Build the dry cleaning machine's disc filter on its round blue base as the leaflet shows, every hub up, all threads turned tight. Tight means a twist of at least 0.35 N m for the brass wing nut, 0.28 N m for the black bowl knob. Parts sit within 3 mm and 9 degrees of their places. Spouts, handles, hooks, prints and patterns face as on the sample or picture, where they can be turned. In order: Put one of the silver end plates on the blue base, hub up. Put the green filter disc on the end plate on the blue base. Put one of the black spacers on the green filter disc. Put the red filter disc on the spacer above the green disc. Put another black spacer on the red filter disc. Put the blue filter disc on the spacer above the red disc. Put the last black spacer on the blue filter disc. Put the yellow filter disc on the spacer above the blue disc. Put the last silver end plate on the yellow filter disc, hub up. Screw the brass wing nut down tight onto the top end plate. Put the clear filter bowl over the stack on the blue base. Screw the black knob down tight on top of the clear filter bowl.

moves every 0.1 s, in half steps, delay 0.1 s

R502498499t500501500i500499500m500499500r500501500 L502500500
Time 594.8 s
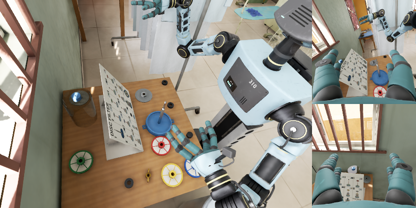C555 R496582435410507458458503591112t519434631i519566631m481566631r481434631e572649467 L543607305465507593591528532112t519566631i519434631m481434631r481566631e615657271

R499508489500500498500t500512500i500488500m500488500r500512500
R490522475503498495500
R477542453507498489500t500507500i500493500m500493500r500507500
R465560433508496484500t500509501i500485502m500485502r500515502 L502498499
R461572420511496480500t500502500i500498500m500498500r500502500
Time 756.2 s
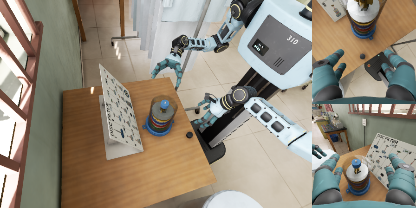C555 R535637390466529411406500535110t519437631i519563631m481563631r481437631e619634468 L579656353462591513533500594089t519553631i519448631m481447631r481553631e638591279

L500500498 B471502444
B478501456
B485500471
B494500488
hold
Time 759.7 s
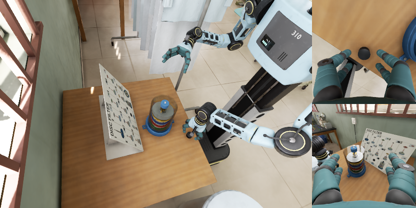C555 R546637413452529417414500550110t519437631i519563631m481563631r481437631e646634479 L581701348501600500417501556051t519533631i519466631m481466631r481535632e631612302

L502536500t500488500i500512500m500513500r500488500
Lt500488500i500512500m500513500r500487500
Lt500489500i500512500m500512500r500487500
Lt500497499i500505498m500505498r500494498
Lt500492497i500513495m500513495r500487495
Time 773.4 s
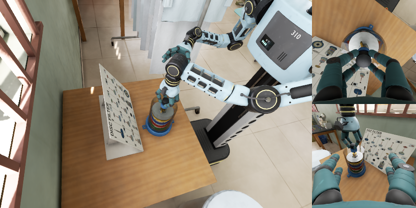C555 R546637414452529417413500550110t519437631i519563631m481563631r481437631e646634479 L535651363500600500569500427020t518517632i519481632m481484631r481516631e606597332

L504500499500608500500t500490496i500518493m500514494r500487495
L504500499500624500500t500485493i500525489m500521490r500481491
L505498497500630500500t500485493i500524489m500522489r500481490
L505498497500632500500
L505496497500632500500i500521490r500483492
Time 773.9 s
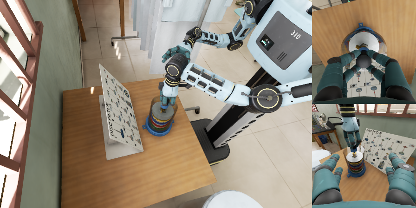C555 R546637414452529417414500550110t519437631i519563631m481563631r481437631e646634479 L535652363500600500499500400012t519513630i519485630m481487630r481512629e605595331

L505496497500630500500
L505496495500630500500
L505496495500632500500
L505496495500632500500
L505498495500632500500
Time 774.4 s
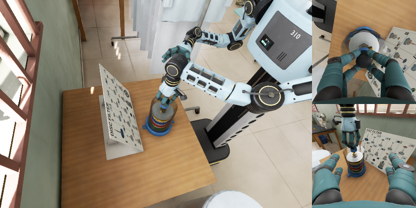C555 R546637414452529417414500550110t519437631i519563631m481563631r481437631e646634479 L535652364500600500417500445012t519513630i519485630m481487630r481512629e605593330

L505496495500630502500
L505496495501630502500e498500500
L503498495502632500500
L503498495500632500500
L503498495500632502500
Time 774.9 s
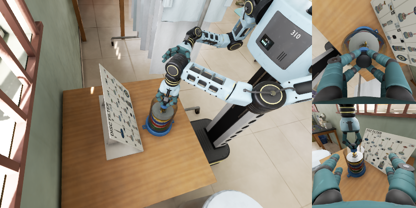C555 R546637414452529417413500550110t519437631i519563631m481563631r481437631e646634479 L535652364500600500408500538011t519513630i519486630m481488630r481512629e604592329

L503498495500632502500
L503496495500632500500
L503496495500630500500
L503498495500630500500
L503498495502632500500
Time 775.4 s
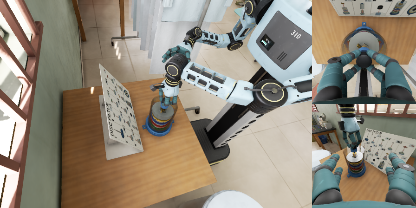C555 R546637414452529417413500550110t519437631i519563631m481563631r481437631e646634479 L536652364500600500481500598011t519513630i519486630m481488630r481512629e604590329

L503498495502632500500
L503498497500632500500
L503498497500630500500
L503498497500632500500
L503498497502632500500
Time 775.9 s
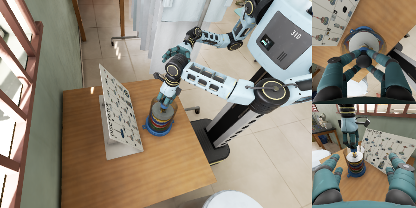C555 R546637414452529417413500550110t519437631i519563631m481563631r481437631e646634479 L536652363500600500570500571011t519513630i519486630m481488630r481512629e603588328

L503498497502630500500
L503498497500624500500
L503498497500606500500
L503498497500582500500
L505498497500548500500i501521490m501519490r501483491
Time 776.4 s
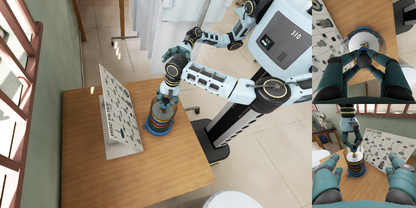C555 R546637414452529417413500550110t519437631i519563631m481563631r481437631e646634479 L535652363500600500600500493011t519513630i519486630m481488630r481512629e603587328

L505496497500522500500i501521490m501519490r501483491
Li501521490m501519490r501483492
Li501521490m501519490r501483492
Li501521490m501519490r501483492
Li501521490m501519490r501483492
Lt499493498i501511496m501510496r501491497
L505498497500494500500t500501500i500501500m500501500r500500499
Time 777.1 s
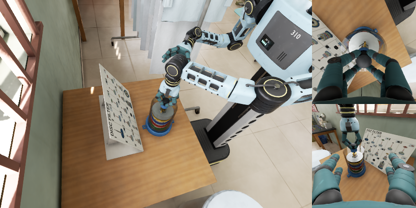C555 R546637414452529417413500550110t519437631i519563631m481563631r481437631e646634479 L535652363500600500594500465012t519513630i519485630m481488630r481512629e603586328

L505498497500480500500t500502500i500498500m500498500r500502500
L503498497500458500500t500504500i500496500m500497500r500504500
L502498499500430500500t500510500i500490500m500489500r500511501
L502498499500400500500t499514500i500487500m500485500r500515501e503510505
L502498499500382500500i500486500m500486500r500512501
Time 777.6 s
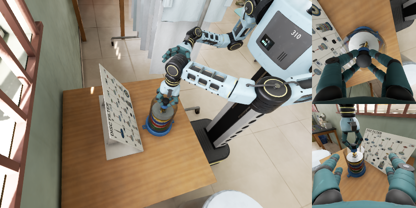C555 R546637414452529417413500550110t519437631i519563631m481563631r481437631e646634479 L535652363500600500600500492026t519521630i519479631m481481631r481519630e603587328

L504500499500372500500t499505501i500495500m500493500
L504498499500370502500m500499500
L504498499500368502500i500502500
L502498499500368500500
L502500499500368500500
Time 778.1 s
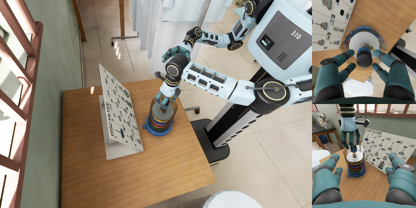C555 R546637414452529417413500550110t519437631i519563631m481563631r481437631e646634479 L536652363500600500565500576041t518528631i519471631m481472631r481528631e604588328

L502500499500368500500
L504500499500368500500
L504498499500368500500
L504498499500368500500
L502498499500368500500e502512507
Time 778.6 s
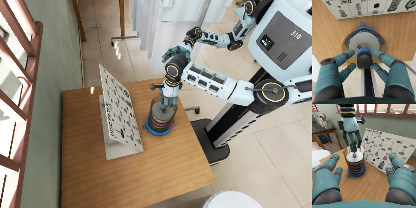C555 R546637414452529417413500550110t519437631i519563631m481563631r481437631e646634479 L536652363500600500472500596041t518528631i519471631m481472631r481528631e604589329

L502498499500368500500
L502500499500368500500
L504498499498368500500
L504498499498368500500
L504498499500368500500
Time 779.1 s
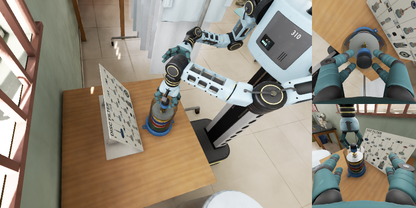C555 R546637414452529417413500550110t519437631i519563631m481563631r481437631e646634479 L535652363500600500405500530041t518528631i519471631m481472631r481528631e604592329

L502500499500368500500
L502500499500368500500
L502498499500368500500
L502498500500368500500
L504498501500368500500
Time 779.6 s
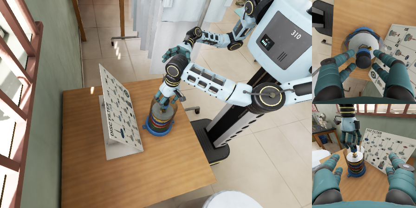C555 R546637414452529417413500550110t519437631i519563631m481563631r481437631e646634479 L535652363500600500422500437041t518528631i519471631m481472631r481528631e605593330

L504500499500368500500e503516511
L504498499500368500500
L502498499500368500500
L502498499500370500500
L502498499500370500500
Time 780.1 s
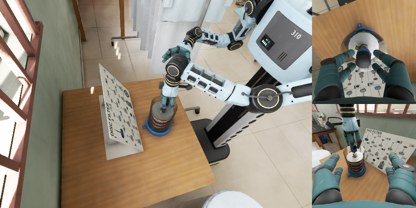C555 R546637414452529417413500550110t519437631i519563631m481563631r481437631e646634479 L535652363500600500509500400041t518528631i519471631m481472631r481528631e605596331

L504500499500384500500
L504500499500404500500
L504500499500436500500
L502498499500466500500
hold
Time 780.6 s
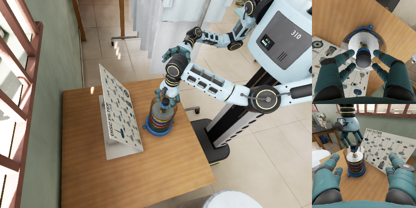C555 R546637414452529417413500550110t519437631i519563631m481563631r481437631e646634479 L536652363500600500573500432041t518528631i519471631m481472631r481528631e606597332

hold
hold
L502498499500502502500t500493499i500506500m500505500r500495500
L504498499500506500500t500487499i500512500m500511500r500489500
L504498499500508500500t500488500m500511500r500489500
L504498499500512500500t500496500
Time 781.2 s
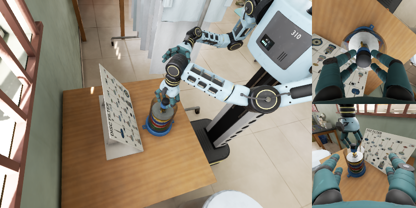C555 R546637414452529417413500550110t519437631i519563631m481563631r481437631e646634479 L535652363500600500574500433031t518523631i519476631m481476631r481525631e606597333

L502498499500530500500t500496499i500507498m500507498r500494498
L502500499502554500500t500491496i500514495m500513495r500487495
L503500497502584500500t500489496i500517493m500515494r500485494
L505498497502608500500t500489496m500514494
L505498497500624502500t500489496i500518493m500515494r500486495
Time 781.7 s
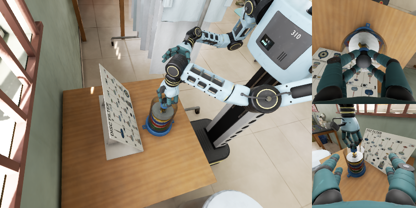C555 R546637414452529417414500550110t519437631i519563631m481563631r481437631e646634479 L535652363500600500545500411014t519514630i519484630m481486629r481513629e606597332

L505498497500630502500t500488495i500520491m500518492r500485493
L505498497500632500500t500487495i500522490m500520491r500483492
L505498497500632500500m500519491
L505498497500630500500i500521490r500483492
L505498495500630500500
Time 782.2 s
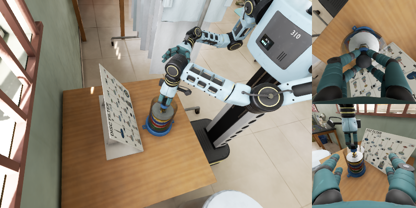C555 R546637414452529417414500550110t519437631i519563631m481563631r481437631e646634479 L535652364500600500452500412012t520513630i519485630m481488629r481512629e605594330

L505498495500632500500
L505498495500632500500
L505498495500632500500e498494501
L505498495500630500500
L505498495502632500500
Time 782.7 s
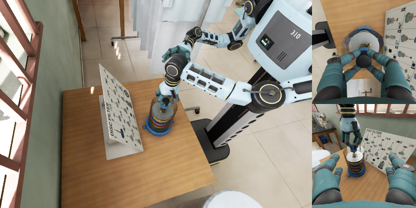C555 R546637414452529417414500550110t519437631i519563631m481563631r481437631e646634479 L535652364501600500400501491012t520513630i519485630m481488629r481512629e604592330

L503498495502632500500
L503498495501632502500
L503498495500630502500
L503498495500630502500
L503498495500632500500
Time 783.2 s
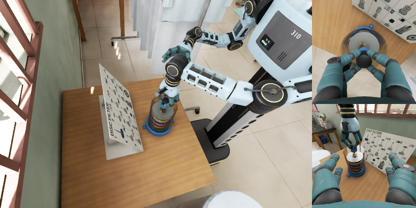C555 R546637414452529417413500550110t519437631i519563631m481563631r481437631e646634479 L536652364500600500437500577012t520513630i519485630m481488629r481512629e604591329

L503498495500632500500
L501498494500632500500
L501498494500630500500
L501498494500630500500
L503498497500632500500
